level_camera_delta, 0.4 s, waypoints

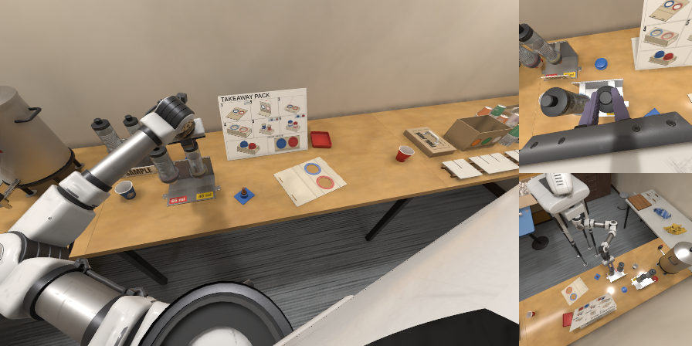R -239 426 534, -22 78 58, 94 0 34, 22. Base. Camera 704, 0 74 67, 100 0 0

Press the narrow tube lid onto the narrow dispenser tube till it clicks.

R498506501498500500489 B500500500
